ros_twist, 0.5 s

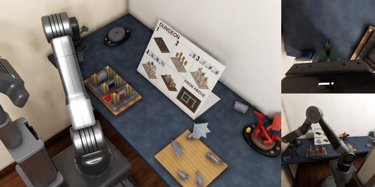R 343 519 49, 0 0 -100, 32 -95 0, 11. Base. Camera -191 -606 1271, 40 47 -79, 75 -66 -1

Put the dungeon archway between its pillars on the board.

twist: {linear: {x: 0.027, y: -0.145, z: 0.163}, angular: {x: 0.05, y: -0.07, z: 0.78}}
gripper: {position: 0.000}
cmd_vel: {linear: {x: 0.000, y: 0.000}, angular: {z: 0.000}}
